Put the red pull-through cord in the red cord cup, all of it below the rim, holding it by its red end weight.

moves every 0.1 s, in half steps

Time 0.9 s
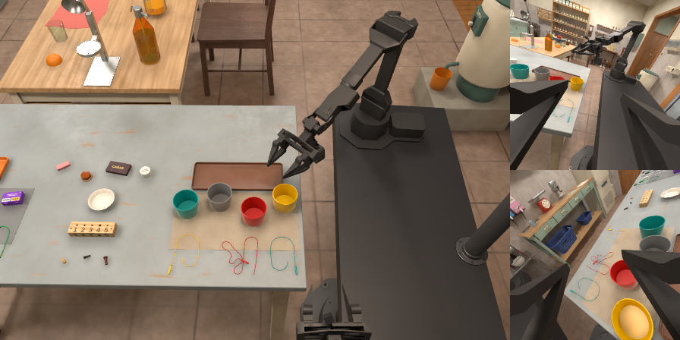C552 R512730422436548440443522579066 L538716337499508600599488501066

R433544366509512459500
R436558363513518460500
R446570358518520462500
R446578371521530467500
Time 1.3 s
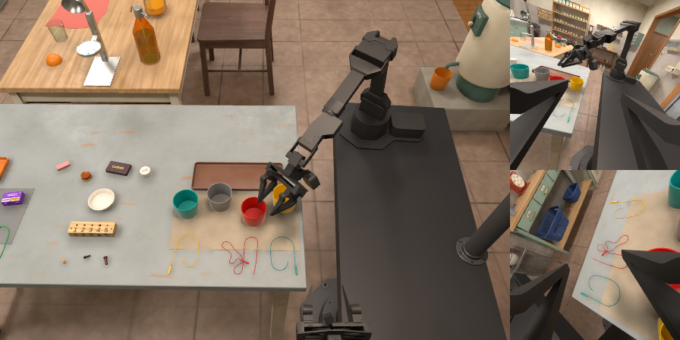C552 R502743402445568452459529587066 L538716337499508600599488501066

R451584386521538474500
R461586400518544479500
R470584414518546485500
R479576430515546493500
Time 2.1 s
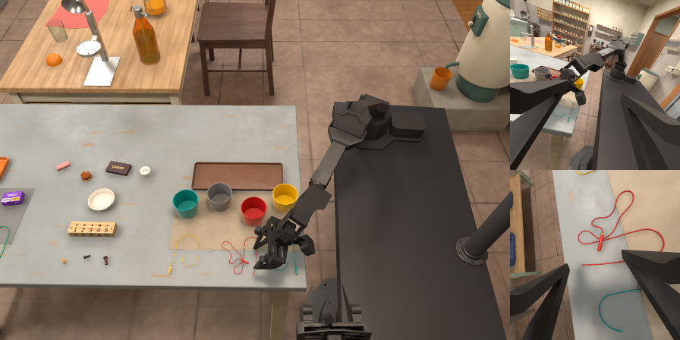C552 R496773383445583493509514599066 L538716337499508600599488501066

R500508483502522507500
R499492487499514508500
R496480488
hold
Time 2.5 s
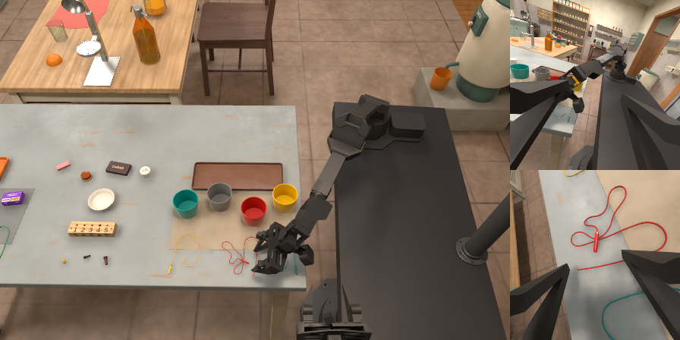C552 R497777382444583499517512598066 L538716337499508600599488501066

hold
hold
R488472491494500504460
R481476493494500504460
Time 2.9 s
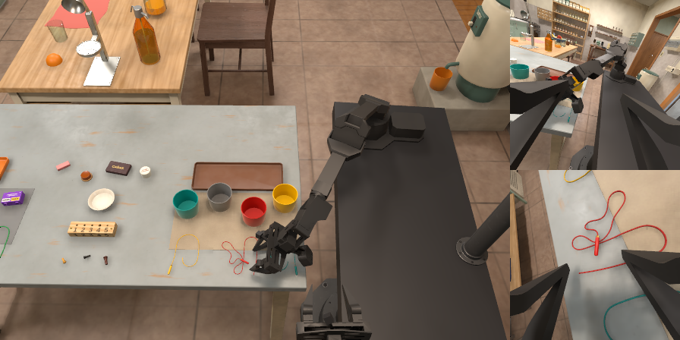C552 R496777382443582499517512598066 L538716337499508600599488501066

R471480498494500504460
R461486502
R456490505495502502500
R459492506495502502466
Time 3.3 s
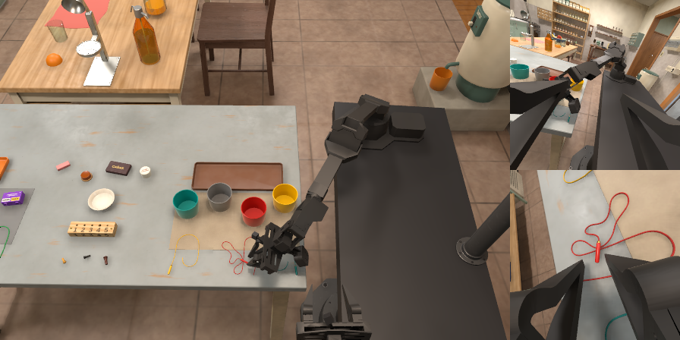C552 R493779383443582499517512598021 L538716337499508600599488501066

R468494501
R478492496
R484488492
hold
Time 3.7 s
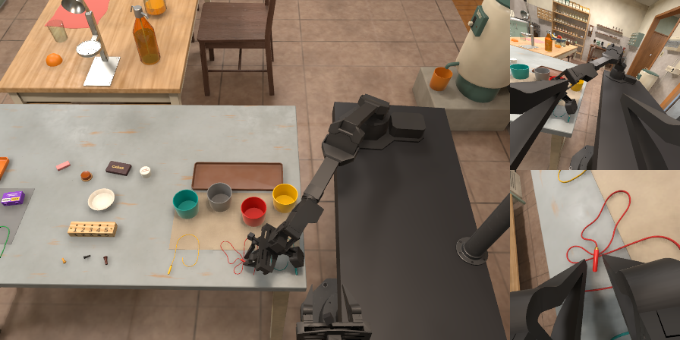C552 R491781383443582499517513598021 L538716337499508600599488501066

hold
hold
R491482495
R491486495
hold
R493486495
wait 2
R494490498
R494494498499500502500
hold
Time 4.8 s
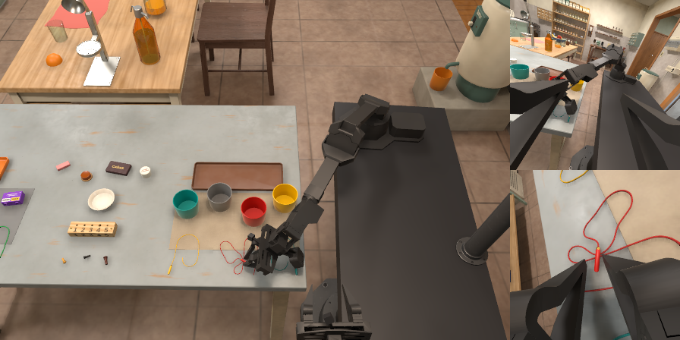C552 R491781383443582499517513598021 L538716337499508600599488501066

hold
hold
R494494498497500501479
hold
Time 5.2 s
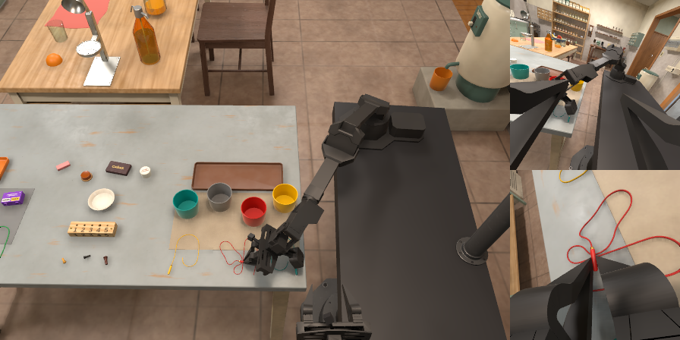C552 R491782383443582499517513598005 L538716337499508600599488501066

hold
hold
R495478496
R495452492496502505500
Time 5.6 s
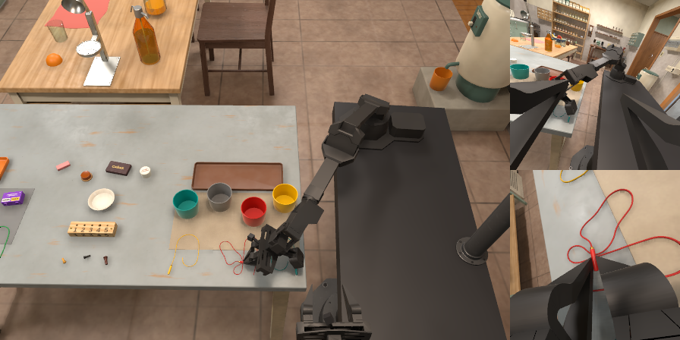C552 R491782383443582499517513598005 L538716337499508600599488501066

R495420490
R495388490495500509500
R498356489493496512500
R500320489490494515500
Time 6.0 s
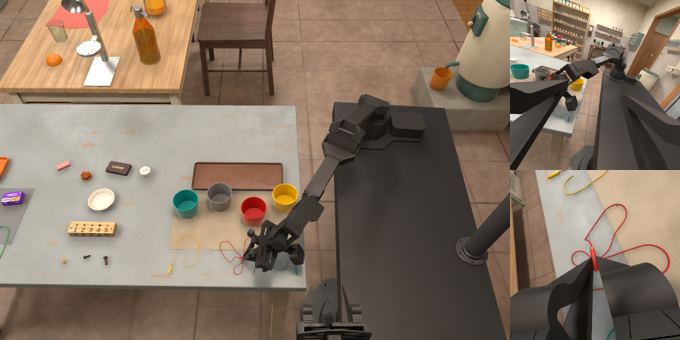C552 R490774384442582501518511598005 L538716337499508600599488501066

R502298490490492520500
R506296496493490525500
R507302498493488529500
R509306499494486534500
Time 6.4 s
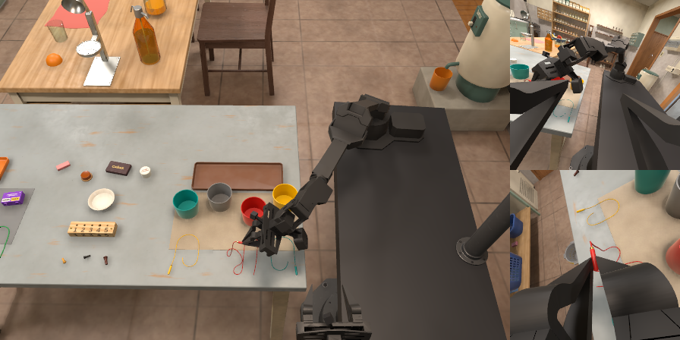C552 R491751385434575498512513598005 L538716337499508600599488501066

R513306500495484537500
R516304504496482539500
R519302507496482539500
R518302509495482541500
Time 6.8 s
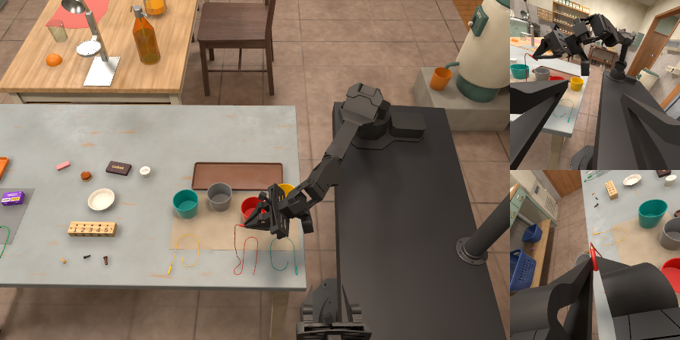C552 R492729385423563493501513599005 L538716337499508600599488501066

R517304511495482541500
R517306513495482541500
R518308515496482539500
R521308518496484539500
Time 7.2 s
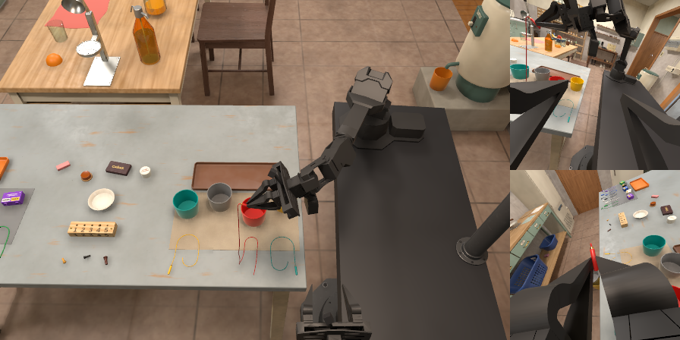C552 R494707387414548486490511599005 L538716337499508600599488501066

R523308519494484538500
R522308517493484540500
R522306517495482541500
R522304517495482541500
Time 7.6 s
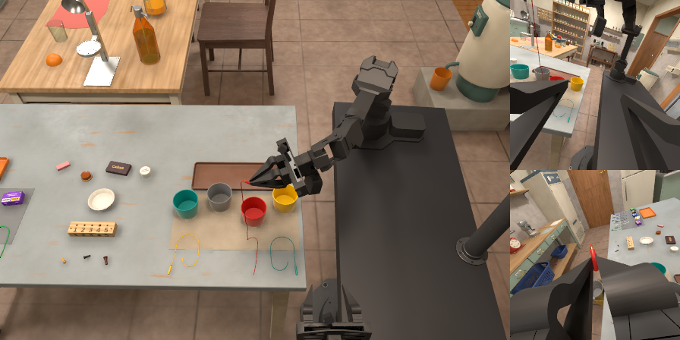C552 R495686388408533479480506598005 L538716337499508600599488501066

R521298518493484540500
R520298520492484540500
R519310524490486537500
R519324529489486534500
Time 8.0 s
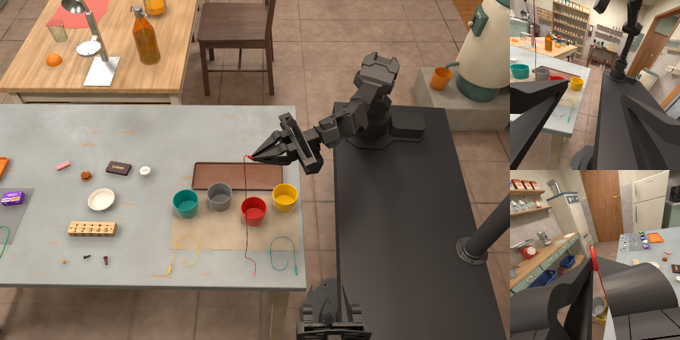C552 R496665388406518471471501596005 L538716337499508600599489501066

R516338538491488531500
R511348549491490529500
R508354565491494524500
R509358578490496522500
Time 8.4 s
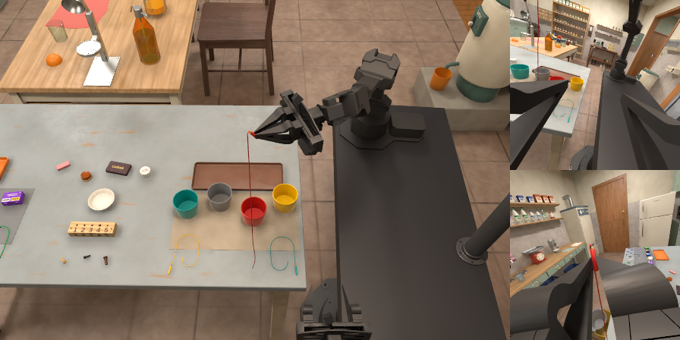C552 R497650391406508465465496594005 L538716337499508600599489501066

R512358588489496517500
R513362590489496517500
R514370595490496515500
R513382597
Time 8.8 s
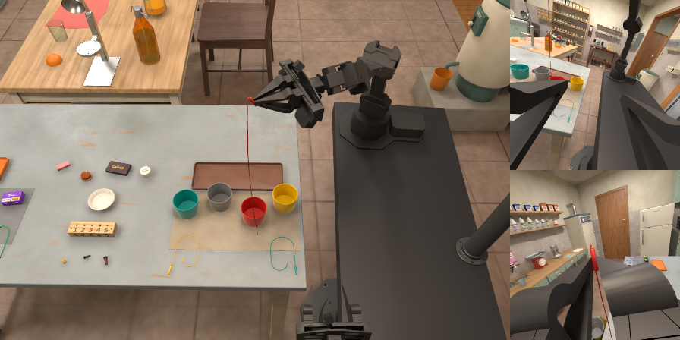C552 R497637400407502463463495593005 L538716337499508600599489501066

R515398597491498514500
R515416596
R517436592
R515452587
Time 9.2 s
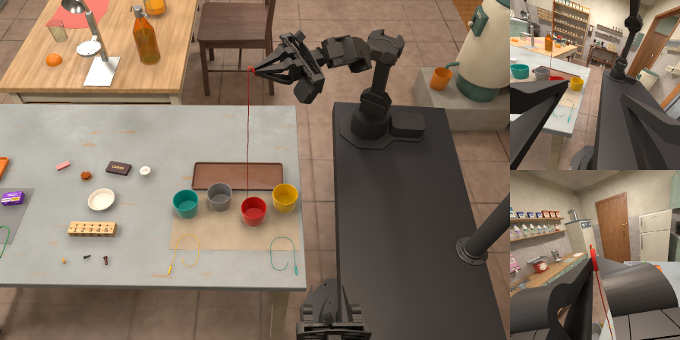C552 R497629412407499462462495593005 L538716337499508600599489501066

R515460580
R513464573
R513466562
R513468550
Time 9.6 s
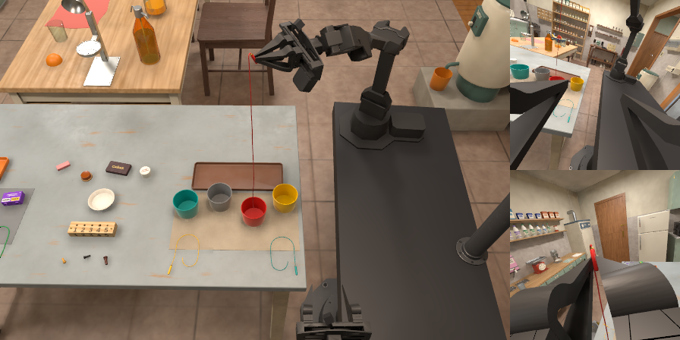C552 R497628420407499462462495593005 L538716337499508600599489501066

R513468539
hold
hold
hold
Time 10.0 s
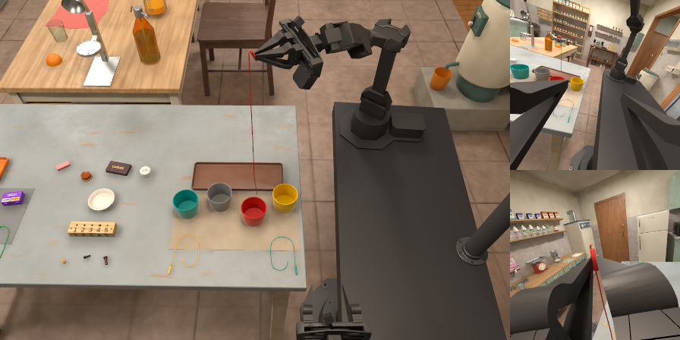C552 R497628421407499462462496593005 L538716337499508600599489501066

hold
hold
hold
hold
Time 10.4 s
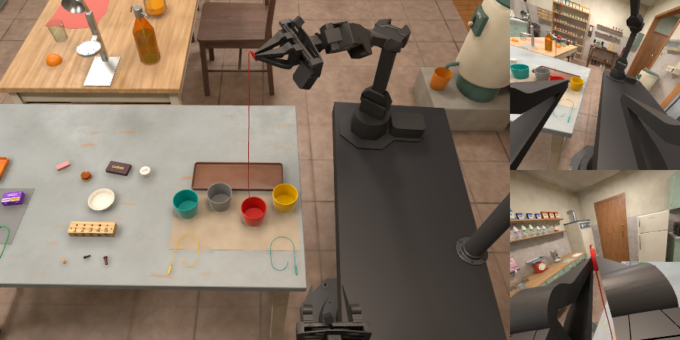C552 R497628421407499462462496593005 L538716337499508600599489501066

hold
hold
R513468522
hold
